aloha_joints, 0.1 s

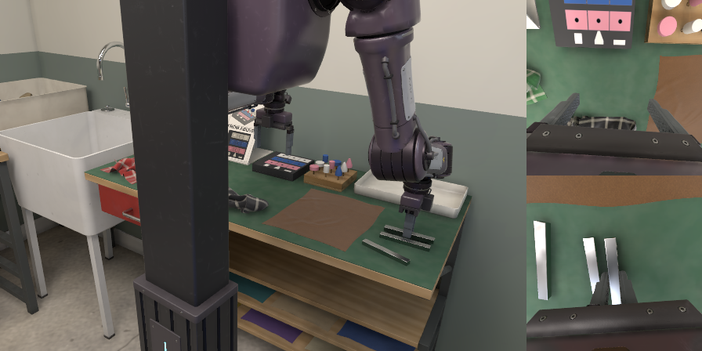R joints 12 10 -5 66 -38 -73 -55, 480 -231 842, 0 0 -100, 100 9 0, 16. L joints 15 1 3 80 0 -95 -3, 530 248 961, 0 0 -100, 0 -100 0, 110. Torso joints 945. Base. Camera -565 -488 1404, 76 53 -38, 58 -81 2
[0.260, 0.013, 0.047, 1.396, 0.007, -1.654, -0.056, 1.00, 0.201, 0.171, -0.082, 1.143, -0.668, -1.268, -0.965, 0.14, 0.945, 0.000, 0.000, 0.000]

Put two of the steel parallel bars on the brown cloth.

[0.260, 0.013, 0.047, 1.395, 0.007, -1.654, -0.056, 1.00, 0.200, 0.173, -0.090, 1.135, -0.654, -1.256, -0.960, 0.01, 0.945, 0.000, 0.000, 0.000]
